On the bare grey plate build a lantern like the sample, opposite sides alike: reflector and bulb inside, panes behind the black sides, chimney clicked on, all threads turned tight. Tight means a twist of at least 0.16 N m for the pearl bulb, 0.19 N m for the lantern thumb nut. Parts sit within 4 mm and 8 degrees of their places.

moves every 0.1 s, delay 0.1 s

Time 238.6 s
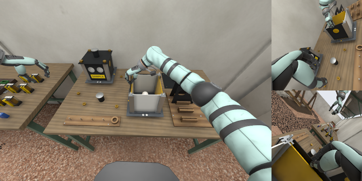C548 R492602360485599498401485494000t513534604i517544605m503543605e562568305 L397569332500600500440500420034t513484604i518437606m503438605e370526243 E502542

R501496498t500499500i500502500m500502500
R502493499t500498499i500502499m500502499
R503485499500501500500t500495499i500505499m500506499
R505477498500502500500t499497500i500503500m500504500
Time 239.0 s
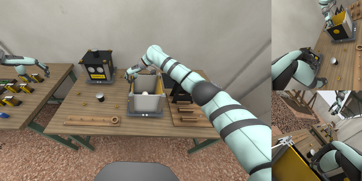C548 R492601360485599498401485494000t514533604i517546605m503545605e562567305 L397569332500600500440500420034t513484604i518437606m503438605e370526243 E502542

R515475498500507500500t499494501i500506501m500507501e521489500
R528479499500513500500i500505501e537492497
R541489499500519501500e550499490
R551497498500524501500
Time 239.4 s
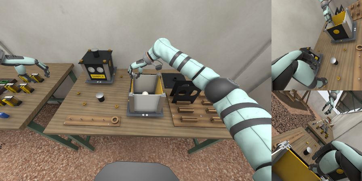C548 R500591360485599500401485509013t513526604i517553605m503553605e572563305 L397569332500600500440500420034t513484604i518437606m503438605e370526243 E502542

R555501498500526501500t500499500
R554502498500526501500
R553502499500526500500
R553502499500526500500
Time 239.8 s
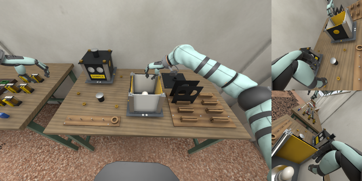C548 R523592360485599507413484546015t513525604i517554606m503553605e596564296 L397569332500600500440500420034t513484604i518437606m503438605e369526243 E502542

R553502499500526500500
R553502499500526500500
R553502499500526500500
R553502499501526500500
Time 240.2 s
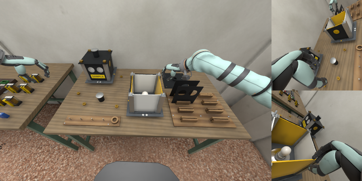C548 R547594360489599512438484577016t513525604i517554606m503553605e613560283 L397569332500600500440500420034t513484604i518437606m503438605e369526243 E502542

R553502499501526500500
R553502499500526500500
R553502500500526499500
R551504500500526499500
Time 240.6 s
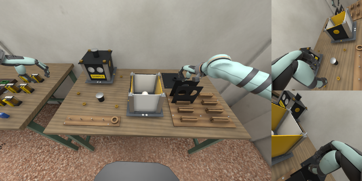C548 R570595360495599516472483595016t513525604i517554606m503553605e622557272 L397569333500600500440500420034t513484604i518437606m503438605e369526243 E502542

R543512499500522500500
R533520499500517500500
R520522500500510499500
R507519500500504499500
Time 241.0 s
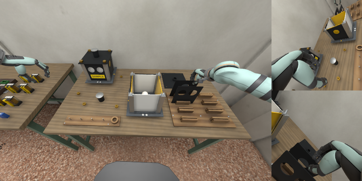C548 R587602360500599517502483599016t513525604i517554606m503553605e625557266 L397569333500600500440500420034t513484604i518437606m503438605e369526244 E502542

R502511499
hold
hold
hold
hold
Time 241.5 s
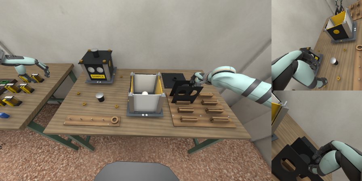C548 R588606360501599517503483599016t513525604i517554606m503553605e625559266 L397569333500600500440500420034t513484604i518437606m503438605e369526243 E502542

hold
R498499500
hold
hold
hold
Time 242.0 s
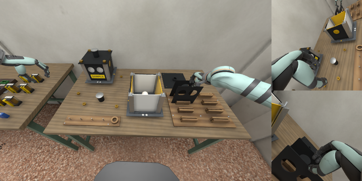C548 R588606360501599517503483599016t513525604i517554606m503553605e625560266 L397569333500600500440500420034t513484604i518437606m503438605e369526243 E502542

R500504499
R500511498
R501512498
R501509499t500503500i500496500m500497500
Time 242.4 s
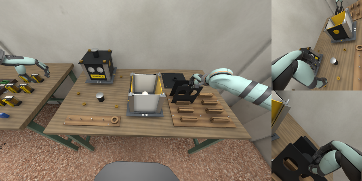C548 R588610360501599517503483599016t513525604i517554606m503553605e625561266 L397569333500600500440500420034t513484604i518437606m503438605e369526243 E502542

R500506499t500505500i500494500m500495500
Ri500494500m500495500
Rt500505500i500493500m500494500
Rt500504500i500493500m500494500
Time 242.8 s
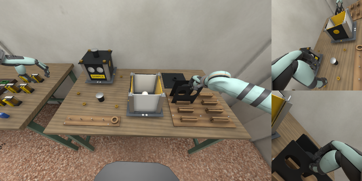C548 R588612360501599517503483599006t513529604i517548606m503549606e625563266 L397569333500600500440500420034t513484604i518437606m503438605e369526243 E502542

Rt500504500m500494499
Rt500504500i500496499
Rt501509497i500493497
Rt503525487i498482491m501492495
Rt506538474i497473483m501487491
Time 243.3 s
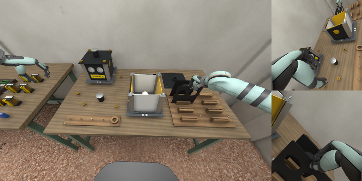C548 R588612360501599517503483599000t513532605i518543606m503544605e625563266 L397569333500600500440500420034t513484604i518437606m503438605e369526243 E502542

R500497499t507540471i496471481m501485491
R500487499i496470481m501485491
R500475498501500500500i496470480
R500464498m500484490
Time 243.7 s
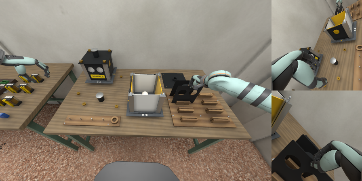C548 R588610360501599517503483599000t513535603i518543606m504544605e625562266 L397569332500600500440500420034t513484604i518437606m503438605e369526243 E502542

R501454499
R500450499
R500451499
R500451499
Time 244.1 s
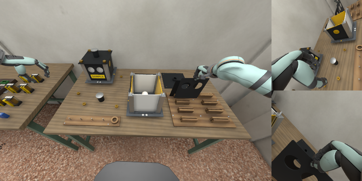C548 R588593360501598518503482598000t513535603i518543606m504543605e626553266 L397569333500600500440500420034t513484604i518437606m503438605e369526243 E502542

R500451499
R501453499
R500457499
R500467499
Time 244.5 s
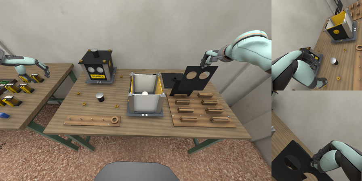C548 R588572360501598518503482598000t513535603i518543606m504543605e625545266 L397569333500600500440500420034t513484604i518437606m503438605e369526243 E502542

R500478499
R500488499
R501495499
hold
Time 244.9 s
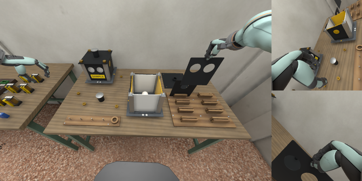C548 R588562360501598518503482598000t513535603i518543606m504543605e624542268 L397569333500600500440500420034t513484604i518437606m503438605e369526243 E502542

hold
R500498498
hold
R498496498
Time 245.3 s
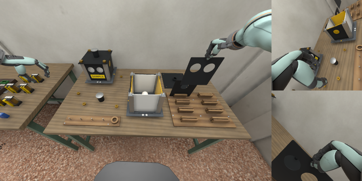C548 R588562360501598518503482598000t513535603i518543606m504543605e624542267 L397569333500600500440500420034t513484604i518437606m503438605e369526243 E502542

R494492497
R486487494
R476481490
R467479487501500500500
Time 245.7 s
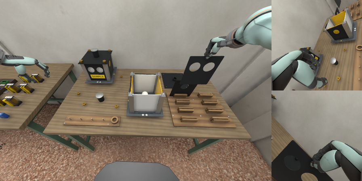C548 R585560359501598518503482598000t513535603i518543606m504543605e623540268 L397569333500600500440500420034t513484604i518437606m503438605e369526243 E502542

R461480485
R456484484501500501500
R454489483501500501500
R453494482501500500500
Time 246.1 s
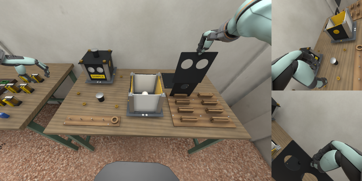C548 R568552354500598519503481598000t513535603i518542606m504543605e620536274 L397569333500600500440500420034t513484604i518437606m503438605e369526243 E502542

R453496482501500500500
R453498482501500501500
R454498482501500501500
R454498482501500501500
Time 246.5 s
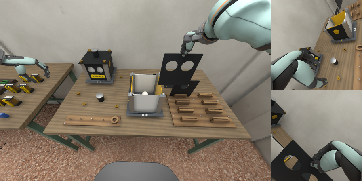C548 R547551347500598521504479598000t513535603i518542606m504543605e611532282 L397569333500600500440500420034t513484604i518437606m503438605e369526243 E502542

R453498482501500501500
R455499483
R459501484501500500500
R467504486
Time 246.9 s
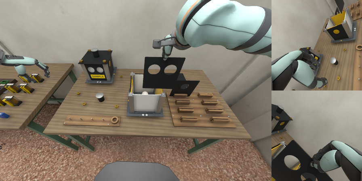C548 R527551340500597522504478597000t513535603i518542606m504543605e598526291 L397569332500600500440500420034t513484604i518437606m503438605e369526243 E502542

R476508489501499501500
R486509493
R495508496
R499505498
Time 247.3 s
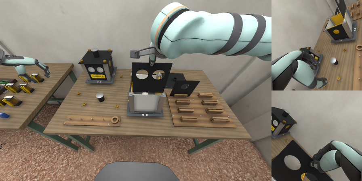C548 R515555336500597524504476597000t513535603i518542606m504543605e590524296 L397569332500600500440500420034t513484604i518437606m503438605e370526243 E502542

hold
hold
hold
hold
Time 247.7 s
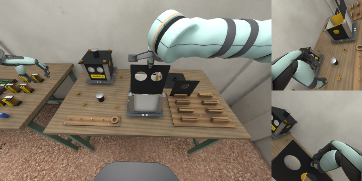C548 R514556335499597524504476597000t513535603i518542606m504543605e589524296 L397569332500600500440500420034t513484604i518437606m503438605e369526243 E502542

R502498498
R503498498
hold
hold
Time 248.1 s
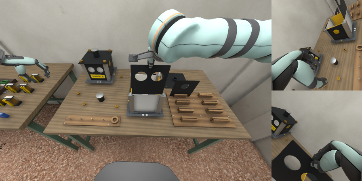C548 R515556335499597524504476597000t513535603i518542606m504543605e589524296 L397569332500600500440500420034t513484604i518437606m503438605e370526243 E502542

hold
R502501499
R502503499
R502505499
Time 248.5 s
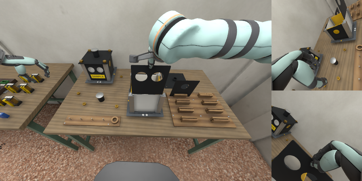C548 R515557335499597524503476597000t513535603i518542606m504543605e589525296 L397569332500600500440500420034t513484604i518437606m503438605e370526243 E502542

R502506499
R502507499
R501506499
R501504498
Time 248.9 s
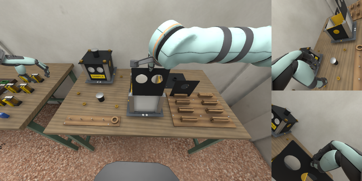C548 R515561335499597524504476597000t513535603i518542606m504543605e590527297 L397569332500600500440500420034t513484604i518437606m503438605e370526243 E502542

R501502498
Rt507537473i496470479
hold
hold
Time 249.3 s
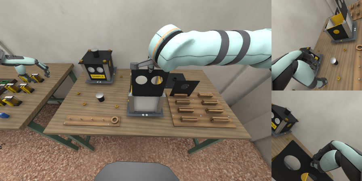C548 R515562335499597524504476597000t513535603i518542605m504543605e590528297 L397569332500600500440500420034t513484604i518437606m503438605e370526243 E502542

R501510498
R501522498
R501533499
R501542499
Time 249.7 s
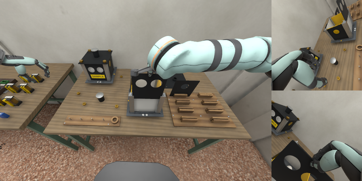C548 R515569335500597524504476597000t513535603i518542605m504543605e590530298 L397569333500600500440500420034t513484604i518437606m503438605e370526243 E502542

R501546498
R501545498501500500500
R501542497
R501537497
